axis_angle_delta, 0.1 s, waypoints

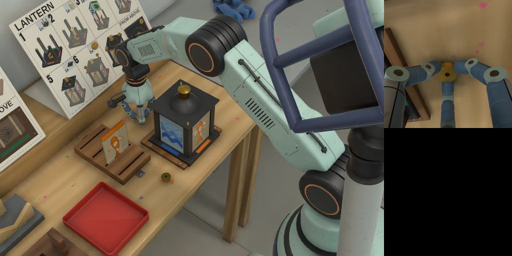R 536 -249 21, 0 0 -100, 52 -85 0, 20, tips 0 -18 146, 15 9 146, -15 9 146. Base. Camera 59 656 1099, 22 -63 -74, -94 -33 0

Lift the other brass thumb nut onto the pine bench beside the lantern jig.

position: 0.0 0.0 -0.4; rotation: 0.20 0.19 0.96 0.7; gripper: 0.6; thumb: 0.0 1.0 -0.4; index: -1.0 -0.7 -0.6; middle: 1.0 -0.7 -0.5
base: 0.0 0.0 0.0
